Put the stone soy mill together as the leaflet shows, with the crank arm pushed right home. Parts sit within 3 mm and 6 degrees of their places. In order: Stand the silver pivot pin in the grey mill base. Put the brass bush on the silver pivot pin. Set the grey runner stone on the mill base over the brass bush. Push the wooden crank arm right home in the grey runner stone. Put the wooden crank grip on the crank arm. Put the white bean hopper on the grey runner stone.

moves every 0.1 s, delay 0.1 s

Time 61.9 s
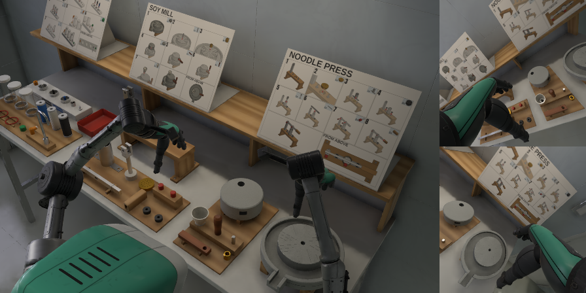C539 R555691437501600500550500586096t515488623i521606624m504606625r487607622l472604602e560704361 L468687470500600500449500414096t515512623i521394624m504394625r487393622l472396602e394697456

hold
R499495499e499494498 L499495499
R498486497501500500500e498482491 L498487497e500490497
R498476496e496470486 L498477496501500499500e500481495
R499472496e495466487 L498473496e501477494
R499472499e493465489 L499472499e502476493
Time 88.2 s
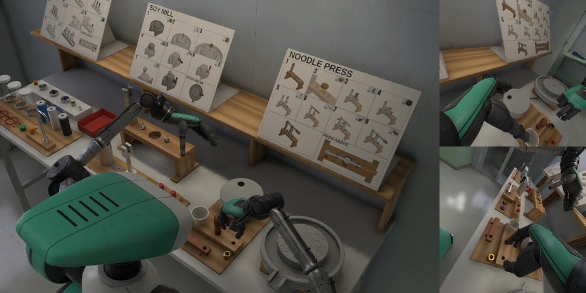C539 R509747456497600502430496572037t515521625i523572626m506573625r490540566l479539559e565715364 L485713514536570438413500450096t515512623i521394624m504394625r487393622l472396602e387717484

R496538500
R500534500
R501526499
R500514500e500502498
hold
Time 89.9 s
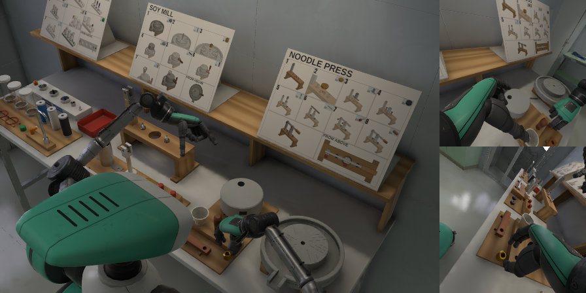C539 R507764456496600504427495568037t515521625i523572626m506573625r490540566l479539559e563723363 L485713514536570438413500450071t515512623i515395624m506457578r490461570l479462564e387717484

R500488500 L510503494503501501500t500492501i500512501
R500475500 L520506488506502502500t500488501i500515501m500500499
R500462500 L532510482510503504500t500487501i500511500
R503454499 L541513478512504505500i500511500
R514454495500501500500 L545514475513505505500i500512500
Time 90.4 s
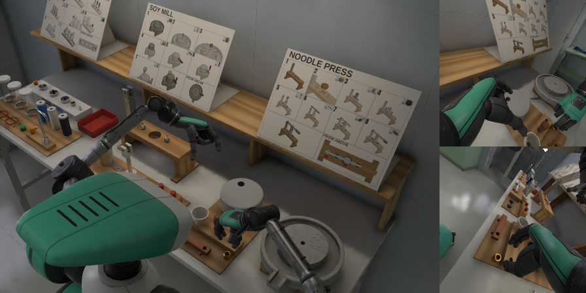C539 R507755456496600504427495568037t515521625i523572626m506573625r490540566l479539559e564720364 L493716509532576443412501453052t515501626i515411625m506456575r490460566l478461559e392717485

R526461490499503500500 L546514474514505506500t500497498i500511500
R538473486499504500500e507486478 L546515474514505506500t500492499i500512500
R546485484500504501500e506491471 L546515474514505505500t500489500i500512500
R550493483500505500500 L546515474514504505500t500488500i500506500
R550497482500505500500 L546515474514504505500t500489500i500504500
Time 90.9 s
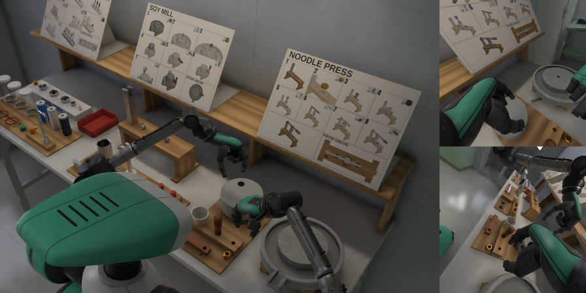C539 R523738451496600504431495572037t515521625i523572626m506573625r490540566l479539559e567712356 L516725497518590461408502462032t515489624i515429626m506456574r490460566l478461559e411717487

R550499482499505500500 L544517475514505505500t500490500
R550499483499505500500 L542520476513504505500t500497500e538493492
R550498483500505500500 L536525480511503504500t500491498i501513497m500500499r500500499l500500499
R550498482500505499500 L528530484509503503500t500498500i500501500m501500500r499500500l501500500
R549498482500505499500 L519534489506502502500t499496500m500500501
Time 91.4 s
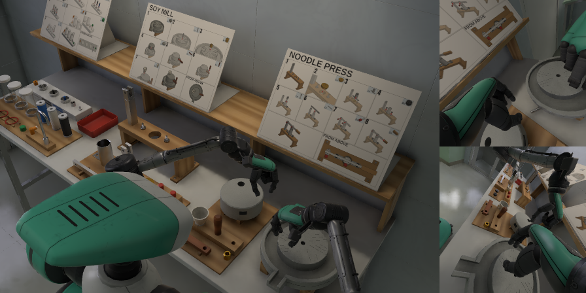C539 R550737442496600504438494578037t515521625i523572626m506573625r490540566l479539559e567712342 L539735485507598482405501470015t515477624i516436625m506456574r490460566l478461559e431714483

R549497483500505500500e499495487 L512536494504501501500t501491498i501505498m500500499r500500499
R547498484499505500500e500494492 L505535497t500498500i500498500m499500500r501500500
R545498485499505499500e500496496 L501534499
R536499487e500498498 L500533500m500500501r500500501
R525498491500502500500 L500532500
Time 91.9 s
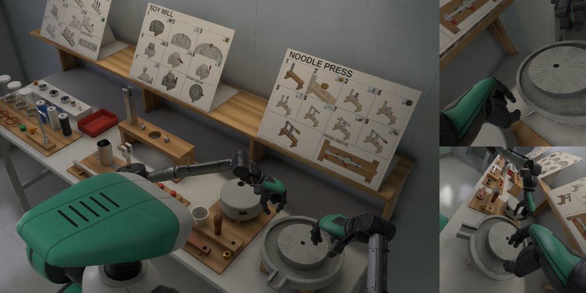C539 R576736433497600504445495584037t515521625i523572626m506573625r490540566l479539559e567710336 L545754482504599488404500472010t515471624i516436625m506456574r491460566l479461559e436721480

R512499495500502500500 L499530500i499499500
R504499499 L500523500
R500500500 L500513500
hold
hold
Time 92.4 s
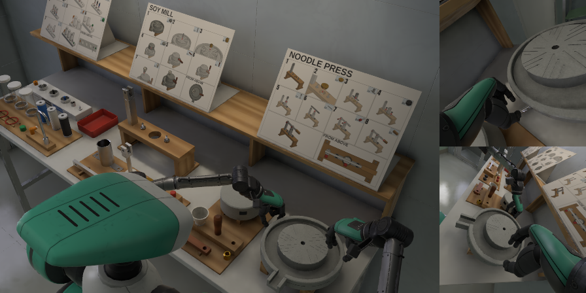C539 R583736431497600504448495585037t515521625i523572626m506573625r490540566l479539559e567709336 L545767482504599488404500472012t515472624i515434625m506456575r490460566l479461559e435727479

hold
hold
L499508500
L499517500500500501500
L499520500e500504498
L499517500
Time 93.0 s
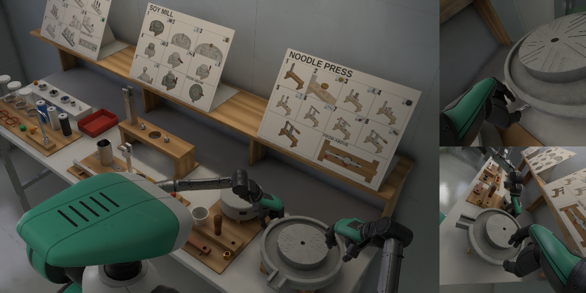C539 R582736431497600504448495585037t515521625i523572626m506573625r490540566l479539559e567709336 L545772482503599488404500472012t515472624i515434625m506456575r490460566l479461559e435728478

L499513500
L499511499
L500505500
L500502500
hold
hold
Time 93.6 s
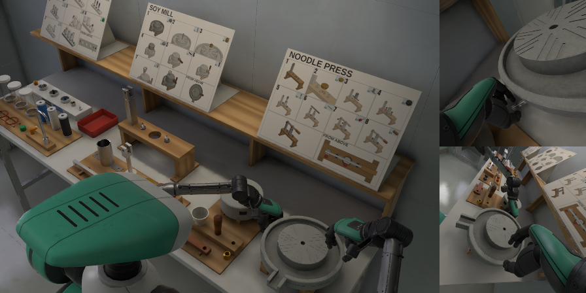C539 R582736431497600504448495585037t515521625i523572626m506573625r490540566l479539559e567709336 L545777482504599488404500472012t515472624i515435625m506456575r490460566l479461559e435730477

Lt500496500i500504500
hold
Lt500496500
Lt500496500i501505500
Li501505500
Lt500497500i501506500
Lt500497500i501506500
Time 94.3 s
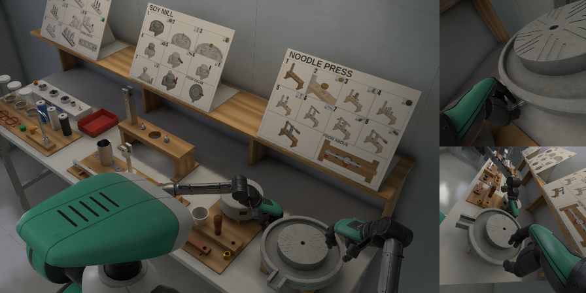C539 R582736431497600504448495585037t515521625i523572626m506573625r490540566l479539559e567709336 L545777482504599488404500472004t515467624i516438626m506456575r490460566l479461559e435730478

Lt500496500i501507499
Lt500498500i501508499
L499502500t500498499i500505498m500500499
L499500500t500493498i501509497m500500497r500500498l500500498
L499497500t501491497i502509497r500500497
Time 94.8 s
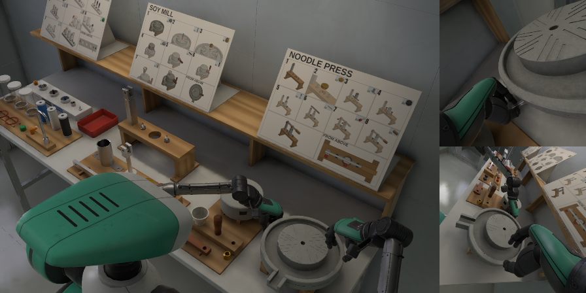C539 R582736430497600504448495585037t515521625i523572626m506573625r490540566l479539559e567709336 L545777482504599488404500472001t515466625i516443626m506456574r490460566l479461559e435730477

L499495501t501490497m500500497r500500497l501500497
L499493501i501509497m500500497r500500497
L499491501m500500497r500500497l501500497
L498489502m500500497r500500497
L498488503
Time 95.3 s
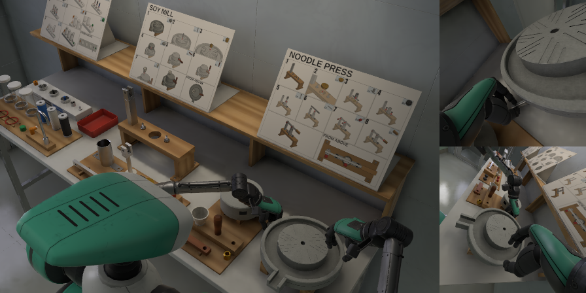C539 R582736431497600504447495585037t515521625i523572626m506573625r490540566l479539559e567709336 L544775482503599488404500472000t515465624i516443626m506456569r490460562l480461556e434729478

L498491502m500500497r500500497l500500498
L499495501
Lm500500497l500499498
Lm500500497r499499498
hold
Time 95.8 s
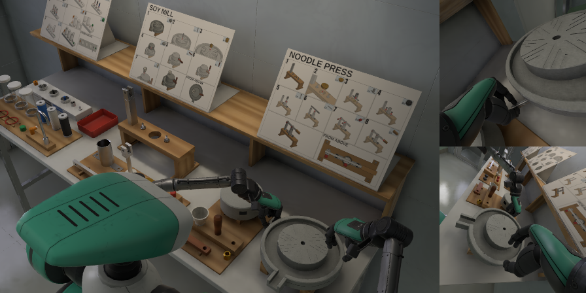C539 R582736431497600504448495585037t515521625i523572626m506573625r490540566l479539559e567709336 L544771483503599488404500472000t515465624i516443626m506456566r491460558l479460553e434728479

L500499501502500500500
L500497503504501499500m500499499r500498499l500499499
L501495504505503499500
L501495505505503499500
L501495505505503499500
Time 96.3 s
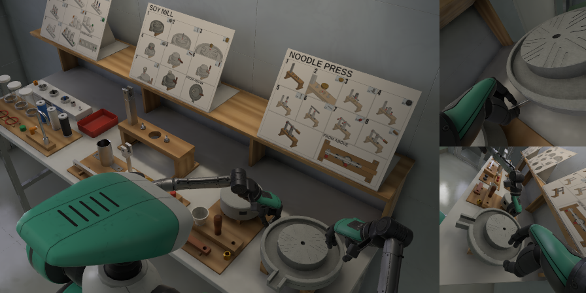C539 R582736431497600504448495585037t515521625i523572626m506573625r490540566l479539559e567709336 L544770484504600493404502474001t515465624i516443626m506455563r490458556l479459551e434727479

L500495505506503498500
L501495505506503498500
L501495504506503499500
L500494504506503499500
L500492504507503498500
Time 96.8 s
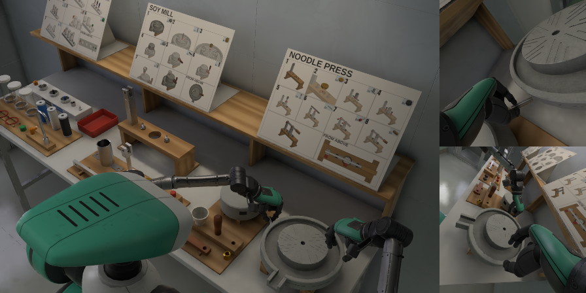C539 R582736431497600504448495585037t515521625i523572626m506573625r490540566l479539559e567709336 L545768487506600503402507479001t515465624i516443626m506455563r490458556l479459551e433726480

L499490504508504498500
L498487502508504498500
L497483500509504498500
L496478497510505498500e492489506
L494476495511506498500
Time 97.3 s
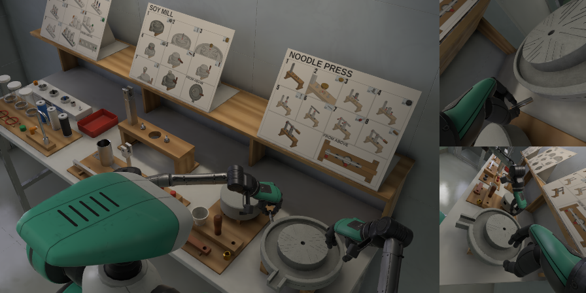C539 R582736431497600504448495585037t515521625i523572626m506573625r490540566l479539559e567709336 L544762489510598517402512488001t515465624i516443626m506455563r490458556l479459551e431724481

L494475494511506498500
L496477492511506498500
L498479490511506497500
L500483488511506497500
L502486487512506497500
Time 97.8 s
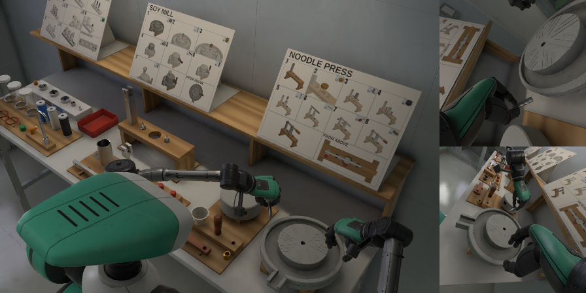C539 R582736431497600504448495585037t515521625i523572626m506573625r490540566l479539559e567709336 L542749486518592535402518502001t515465624i516443626m506455563r490458556l479459551e427719484

L504488486513506498500
L505489484513507498500
L506491483513507497500
L507493482513507497500
L508494481513507497500
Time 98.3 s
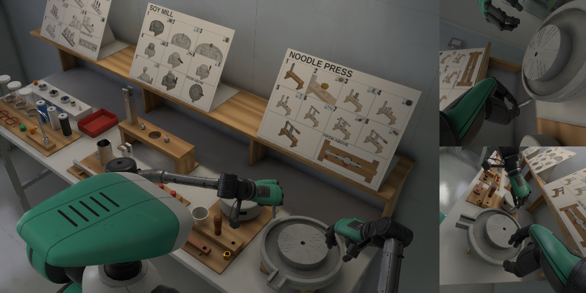C539 R583736431497600504448495585037t515521625i523572626m506573625r490540566l479539559e567709336 L545743479527580553404521518001t515465624i516443626m506455563r490458556l479459551e428718484

L509495482513507497500
L509495482514507497500e508498498
L509495482514507497500e508497497
L508495481514507497500e508499497
L508495481514507497500e508500497
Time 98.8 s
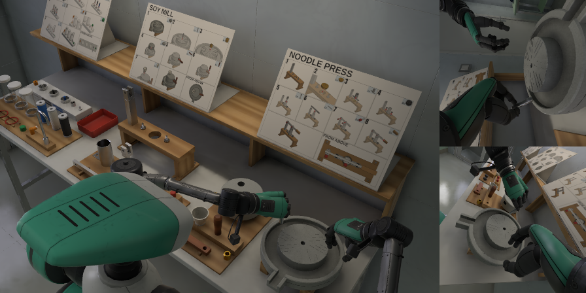C539 R583736431497600504448495585037t515521625i523572626m506573625r490540566l479539559e567709336 L550740470539563567408519535001t515465624i516443626m506455563r490458556l479459551e432717482

L509496482513507497500e509501497
L509495483513507496500e508500496
L509496482514507497500
L509495481514507497500
L509497482513507497500
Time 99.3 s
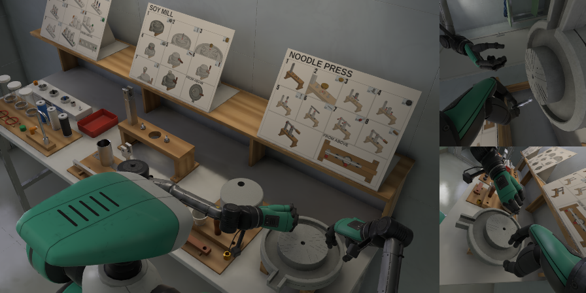C539 R583735431497600504448495585037t515521625i523572626m506573625r490540566l479539559e567709336 L555736461551542575415513551001t515465624i516443626m506455563r490458556l479459551e437717480

L509498483513507497500
L509501484511506497500
L509505485509505498500
L508509486507504499500
L507511488505503499500
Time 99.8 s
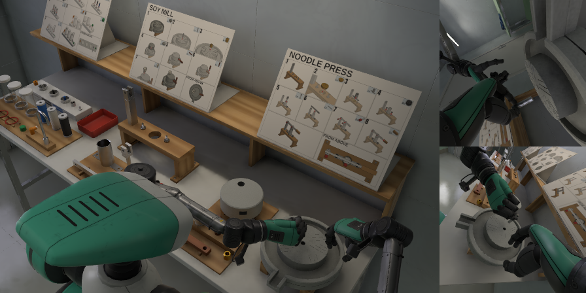C539 R582736431497600504448495585037t515521625i523572626m506573625r490540566l479539559e567709336 L561736452561523576422505562001t515465624i516443626m506455563r490458556l479459551e442719478

L505509492
L502505497
Lt501490497i501508498r500499499l500499500
hold
L500499500
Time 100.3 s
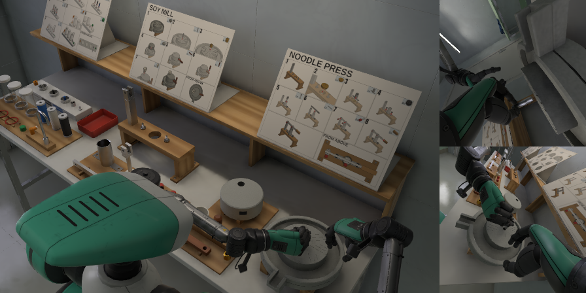C539 R583736431497600504447495585037t515521625i523572626m506573625r490540566l479539559e567709336 L563739449563520575423503564001t515465624i516443626m506455563r490458556l478458551e444721476

L500500500
L500502499
L500504499501500500500
L500505499
L500505500
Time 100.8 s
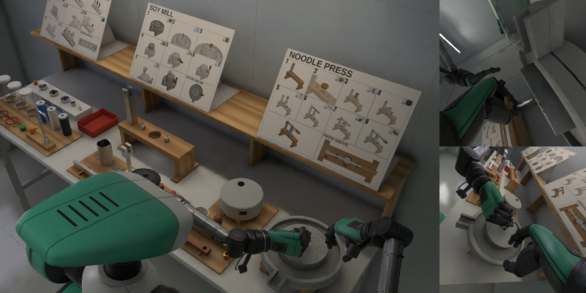C539 R583736431497600504448495585037t515521625i523572626m506573625r490540566l479539559e567709336 L563740448563519575423502564000t515464624i516443626m506455563r490457556l478458551e444722475

L500505500500500499500
L500505500e500502500
L499505499501500499500e500502500
L499505499502500498500e500504499
L499506498502500498500
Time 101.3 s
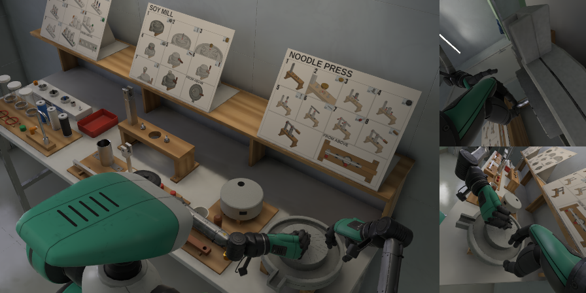C539 R582736431497600504448495585037t515521625i523572626m506573625r490540566l479539559e567709336 L563743448563518575423503564000t515464624i516443626m506455563r490457556l478458551e444724475

L499506499502500498500
L499507499
L499510500
L500511500
L500508500
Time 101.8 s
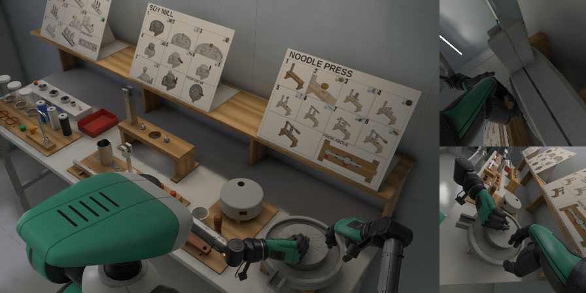C539 R582736431497600504448495585037t515521625i523572626m506573625r490540566l479539559e567709336 L563747448564514576423503564000t515464624i516443626m506455563r490457556l478458551e444727474

hold
hold
hold
Lt501495499i501505499
Lt499500500i500501500
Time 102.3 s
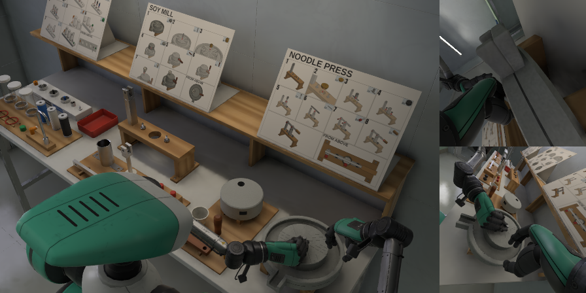C539 R582736431497600504448495585037t515521625i523572626m506573625r490540566l479539559e567709336 L563749448564514576423503564000t515464624i516443626m506455563r490457556l478458551e444728474

Lt500501500i500499500
Lt500502500i500498500
Lt500502500i499498500
Lt500502500i499497500
Lt500508500i499491499m500502503r500502504l501502502
